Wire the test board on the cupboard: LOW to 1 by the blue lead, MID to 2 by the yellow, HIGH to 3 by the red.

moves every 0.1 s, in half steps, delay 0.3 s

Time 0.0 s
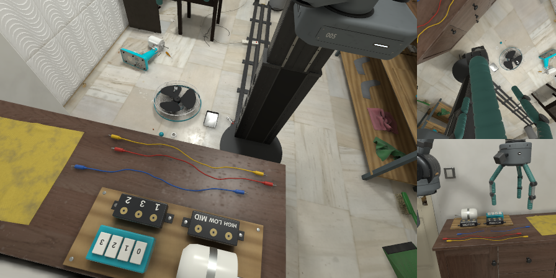C559 R488564396501600500402501521128e538462382

hold
R500504500
R500512500e500512500
R500522500e500524500
R500532500e502534501
R500542500e500540500
R500552500e496544500
R500550500e496544500
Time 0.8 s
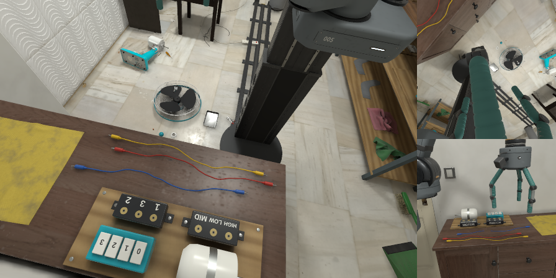C559 R488569396501600500402501521128e538467382

R500542500e500542500
R500540500e502542501
R500540500e500542500
R500542500e500542500
R500542500e500540500
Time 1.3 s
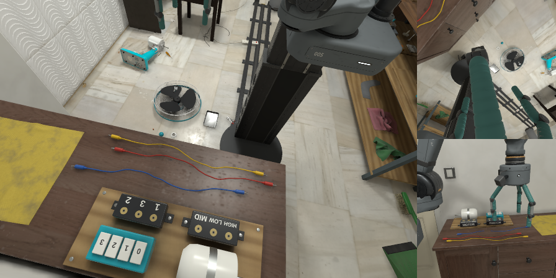C559 R488580396501600500402501521128e537476382

R500538500e500540500
R500540500e500540500
R500540500e500540500
R500540500e500540500
R500538500e501540498
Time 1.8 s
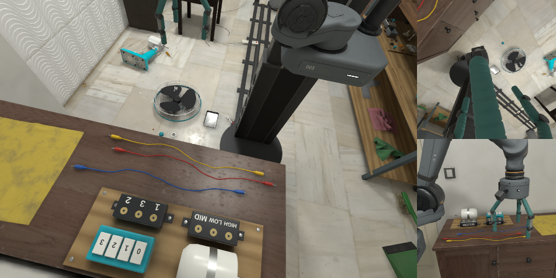C559 R488592396501600500402501521128e537488382

R500540500e500540500
R500538500e500540500
R500540500e500540500
R500540500e500540500
R500532500e503538499
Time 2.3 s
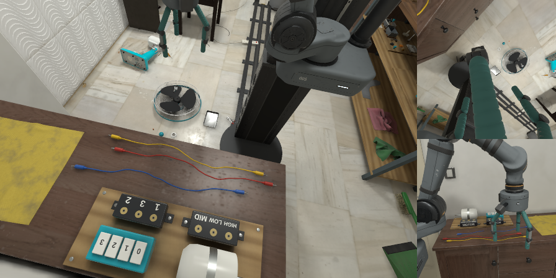C559 R488603396501600500402501521128e537499382

R500522500e505534498
hold
R500502500
hold
hold
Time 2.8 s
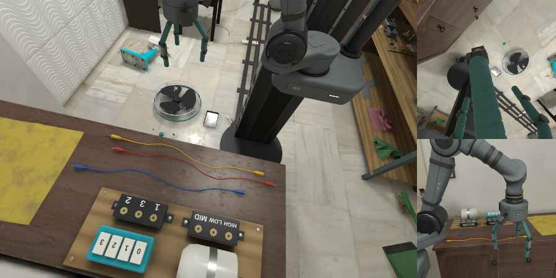C559 R488611396501600500402501521128e538509382

hold
R503500495504508502460
R505500487506516501460
R507500477510524503460
R510500467514532503460
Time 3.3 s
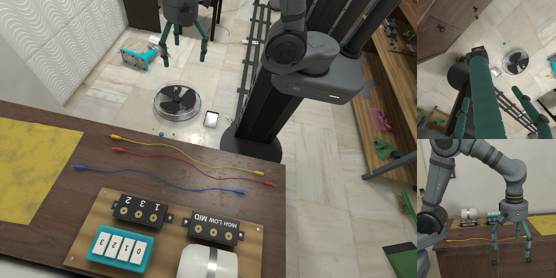C559 R488611396500600501403500523128e538509381

R516498452519542503460
R522496435522548500460
R526496419523550498460
R526498410521550497460
R528500402521550495460
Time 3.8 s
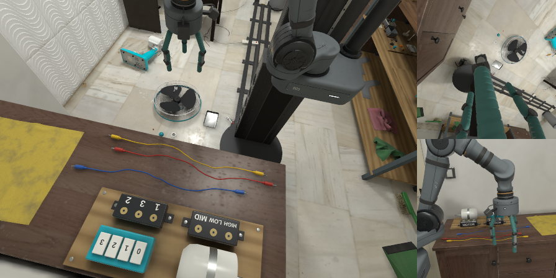C559 R491611387500599513413494550096e542509373

R531502395520550492460
R532502388519550489464
R534504385517550489500
R533506387515548488500
R535508388514548485500
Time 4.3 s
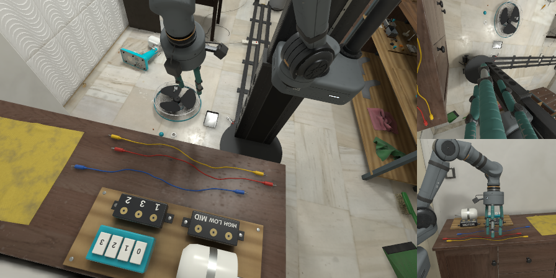C559 R499610361516594530444483581051e540513354

R535512388513548484500
R533514387511548483500
R534518389507550481500
R535522392506552479500
R531526399505552478500
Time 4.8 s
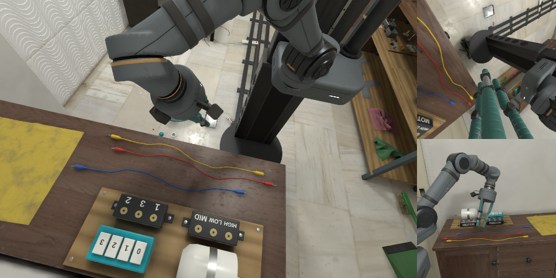C559 R510612326545584532486472595028e525532332

R529532407503552477500
R527538417500552478500
R521542428499550479500
R518550439497544480500
R514554451495534484500
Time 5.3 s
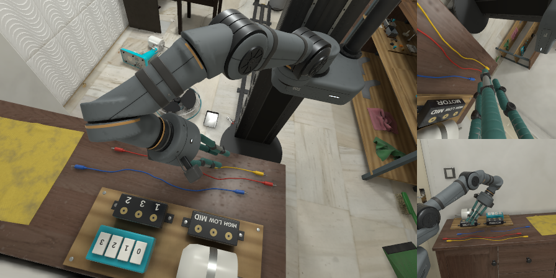C559 R519619302569571513520464591028e516550325

R507552468496520491500
R505546482497508496500
R500532491
R499520497497502501500
R498508499
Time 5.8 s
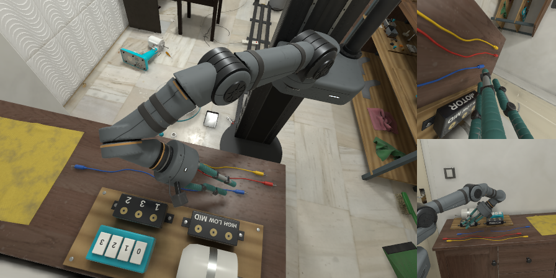C559 R524633288579560491540459582028e513569323

hold
hold
R514508503500500500495e515494497
R532516503e531490491
R542520501e535490489
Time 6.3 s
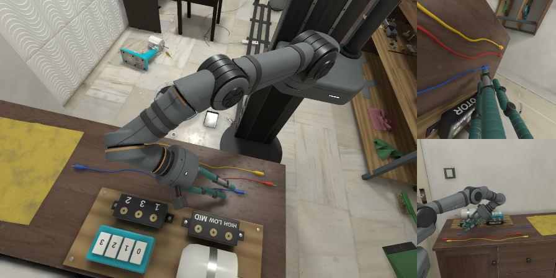C559 R524636287579560490541460582028e513571323

R539524502e536494491
R528524503e525498495
R518518500
R507514499
R502512501
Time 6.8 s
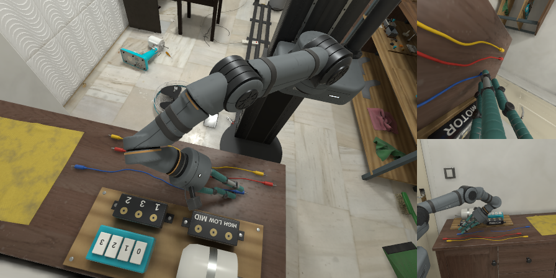C559 R533641288579560489541460582023e520569321

R500510500
R500510500501500503500
hold
hold
R500508500500500500490
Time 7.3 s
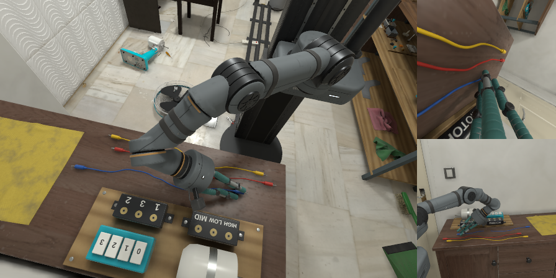C559 R534643288580560489541460582023e521570321

R500508500500500500490
R500508500499500502490
R501506498499500502483
hold
hold
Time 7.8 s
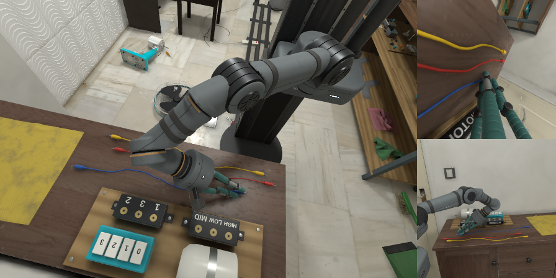C559 R534643288579560489542460582015e521570321

R501502498
R500488496501500503500
R500470496501498507500
R499452497503492517500
R496444494502486528500
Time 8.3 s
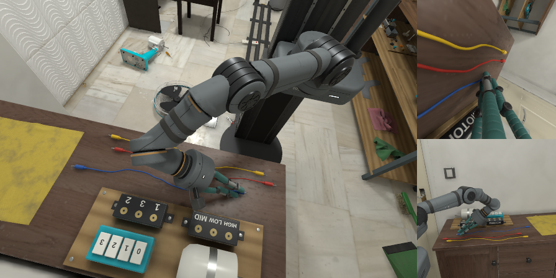C559 R534643288579560489542460582014e521570321

R495444488502476535500
R494448486502468539500
R490454484500466540500
R489456483497466541500
R487462482494466542500
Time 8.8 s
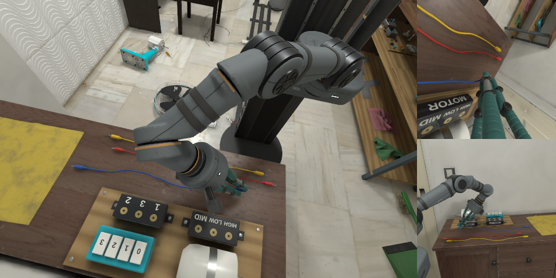C559 R533629286560580501537471588014e535550316

R486466479491468540500
R484470478489468539500
R482476477487466538500e578470506
R481480477485466537500
R481484475481466537500
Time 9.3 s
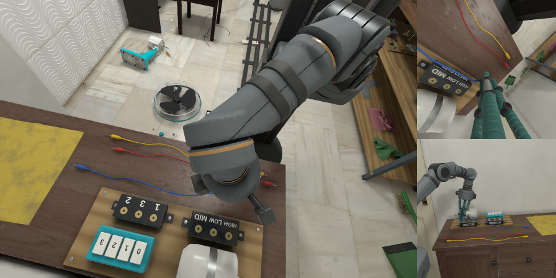C559 R529619280523597508516488598014e556536313

R479488476477466536500
R479492476476468535500
R478498473474466534500
R481502472472466533500
R481506472469466529500
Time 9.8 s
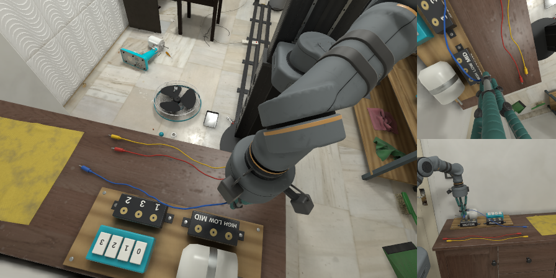C559 R524615274490599491484508598014e574529319

R482510473468468527500
R483514476470470523500
R484516478475476519500
R486518479482482513500
R489520478488488510500
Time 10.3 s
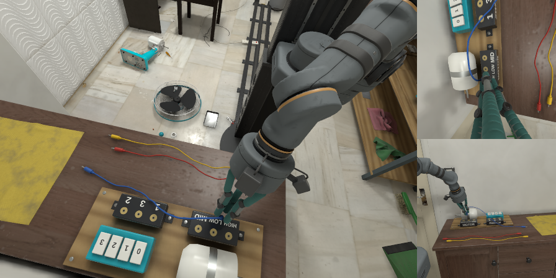C559 R520617267473588461454524585014e582528328

R495514484495494506500
R499506493500498504500
R501500498501500503500
hold
hold
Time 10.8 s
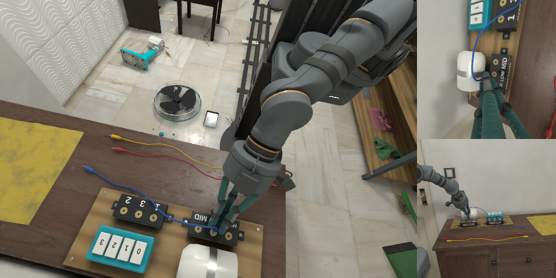C559 R517621262470580447441528576014e581535332

R504512502
R507522504499500497500
R507524504
R505522503499500497500
R503518499499500497500
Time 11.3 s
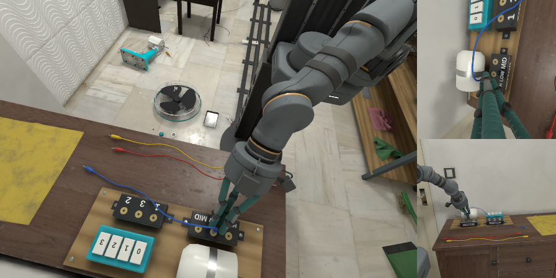C559 R517622262470580448441527576014e582535332

R496512498
R493506496
R493506496
R495506497
R496508498
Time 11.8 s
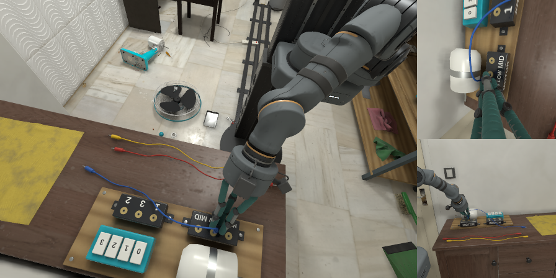C559 R517627262471580447441529576014e580539332

R498508499
R498510499
hold
hold
hold
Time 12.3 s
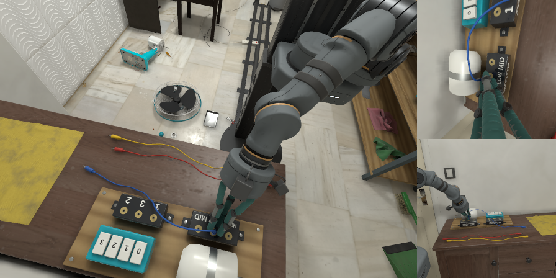C559 R517628262471580447441529576014e579540331

R501510503
R503516504
R503520504
R503524504
R504528505
R503528504
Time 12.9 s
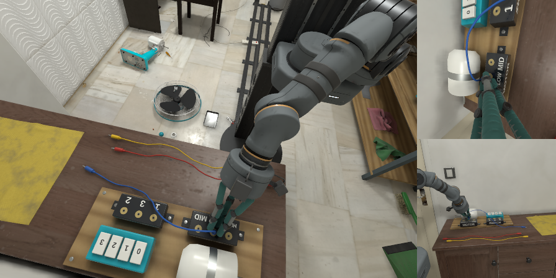C559 R517630262471579446441530575014e580542332

R503532504
R504536505
R504538505
R503532504
R502524501
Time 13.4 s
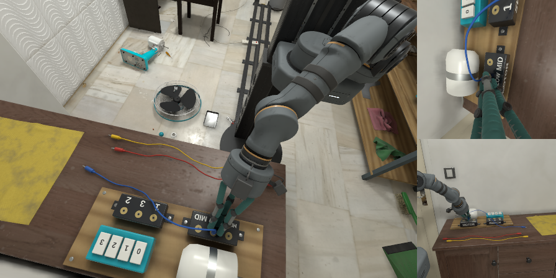C559 R517631262470578445441530575014e580544333

R500512500
R498504499
R498498499
R498496499
hold
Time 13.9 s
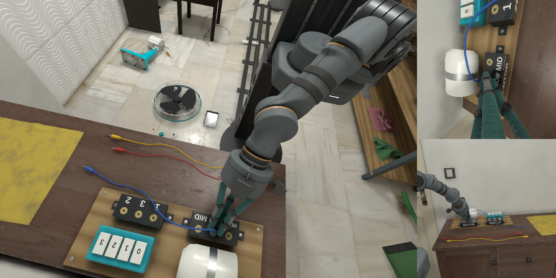C559 R517631262470579446441530575014e580543332

hold
R498496499499500502514
hold
hold
hold
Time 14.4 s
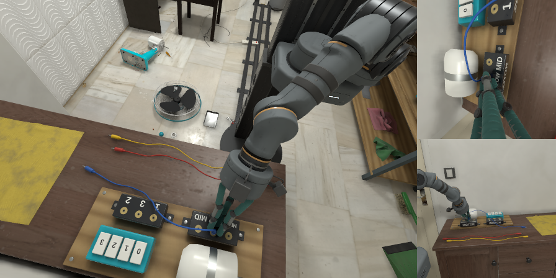C559 R517631262472580447441529576014e579542331

hold
hold
R504496506
R507486517
R504470536504498497500
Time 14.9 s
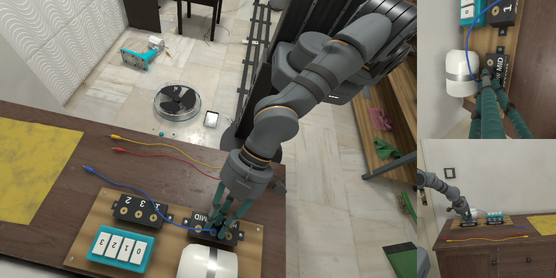C559 R517630262471580447441529576028e579542331

R495456554510494494500e498464526
R483452559518486491500e479464514
R472456560529472488500
R459462558536464487500
R448466559538460488500
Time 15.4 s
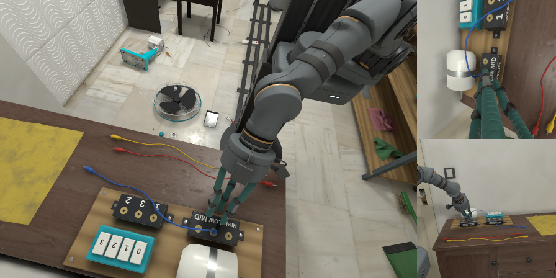C559 R517623271475583450439527575028e580536336

R444470557539460490500
R439474554539460495500
R434482550538460497500
R431486548537460499500
R425488545537460503500
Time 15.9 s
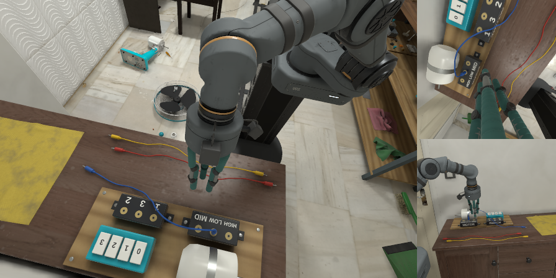C559 R503612287497598478416510553028e558532329

R425494541537460507500
R424500535536460509500
R421506532536460514500
R421512527534460517500
R423514519531458518500
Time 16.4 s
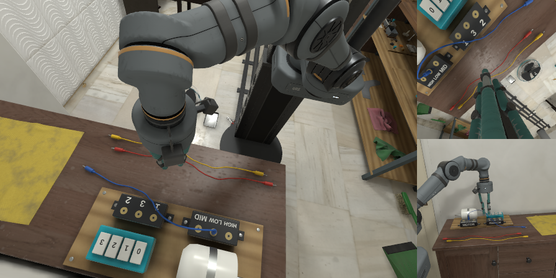C559 R486610298497600509403495522028e540536323

R422520512530460520500
R419528508528460523500e504540475
R421534505527458527500
R425536498526458529500
R428542492522460531500
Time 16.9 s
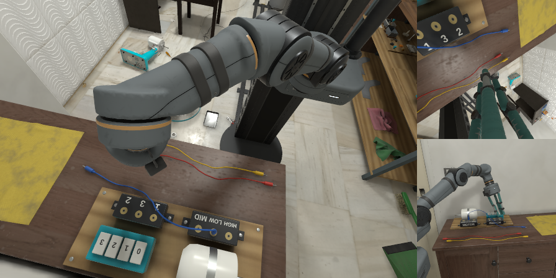C559 R461615305471589534405478476028e530548315

R429552489521458533500
R438556484518462531500
R446560482511472526500
R455560486508482520500
R469552491503490513500
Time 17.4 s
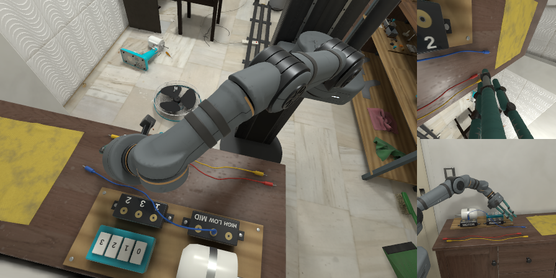C559 R443626304438570535427465441028e534557312

R483540494
R495524497
R498514499
hold
R500502500
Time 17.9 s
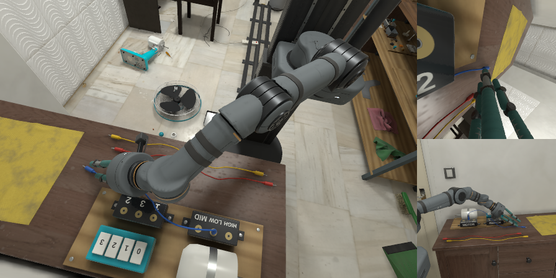C559 R434639301426560530439460431028e533573311

hold
hold
R487502503500500500496
R475502505
R467508508
R467510508500500500500
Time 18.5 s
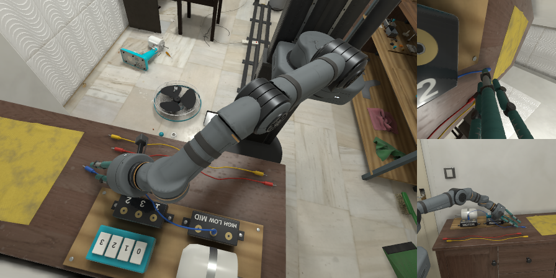C559 R433640301426560530440460431028e532574311

R477512506
R487512504
R496512500
R500512500e502516501
R500508500
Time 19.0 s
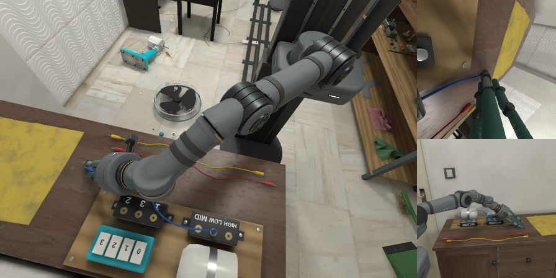C559 R426642303426560531439460431024e526578313

hold
hold
R497500501
R496498500
R493498501
R494500499
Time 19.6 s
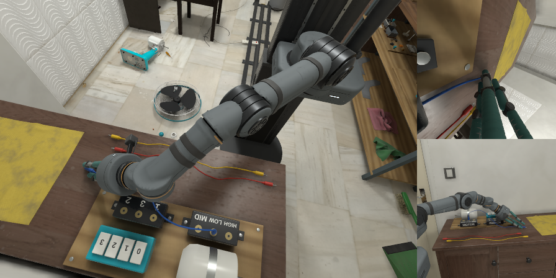C559 R426643303426560530439460431024e526580313

R496504500
R498508499
R500508500
hold
hold
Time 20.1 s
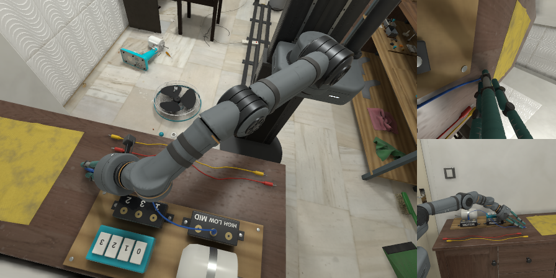C559 R425643303426560530439460431024e525580313

R500508500500500500490
R500508500500500500490
R498508499498500499478
hold
hold
hold
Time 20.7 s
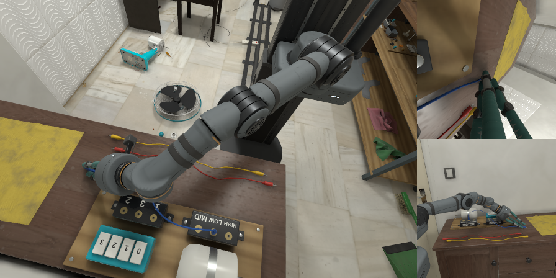C559 R425644303426560531439460431016e525581313

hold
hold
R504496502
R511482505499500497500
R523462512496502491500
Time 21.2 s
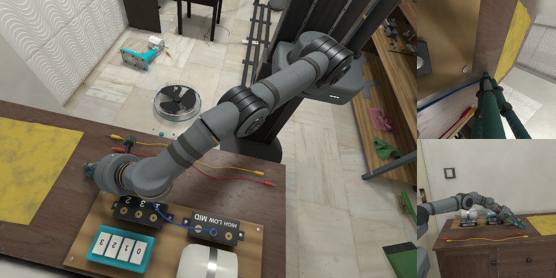C559 R425644303426560531439460431014e525581313

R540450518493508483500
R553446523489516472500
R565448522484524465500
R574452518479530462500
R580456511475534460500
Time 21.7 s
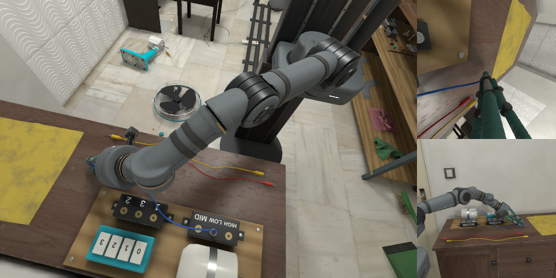C559 R431636306433567530434463435016e528565315

R581460503474534462500
R579466495472532463500
R577472485470532467500
R573474476467534468500
R566480468466534469500e486488527
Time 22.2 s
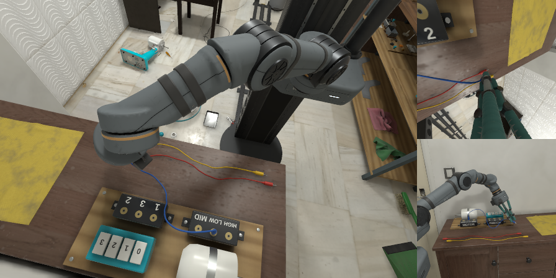C559 R451623309467591527409478464014e524547321

R558484462464532473500e493494523
R550488454463532476500e497490523
R542492448462532478500
R534498443461532480500
R526502439459532484500
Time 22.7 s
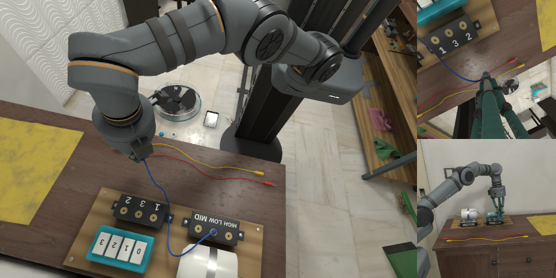C559 R468617302496600505400496495014e523543327

R518506438458532485500
R512510437456532489500
R503514441459530492500
R499518445464526495500
R494518454473520500500
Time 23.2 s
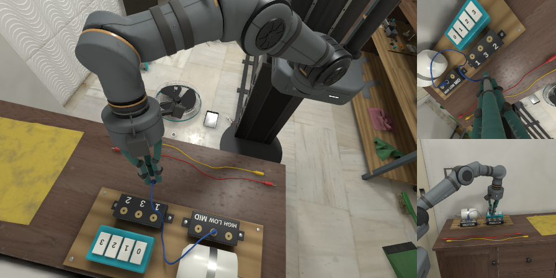C559 R477617286509594468404517523014e525542332

R492520462483514503500
R493516474491508504500
R496510487497502505500
R500504496500500504500
R500500500
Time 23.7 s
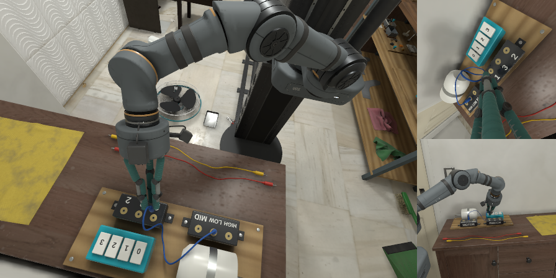C559 R476621273502581441411529536014e529547333

hold
hold
hold
R504508502
R506514505498500499500
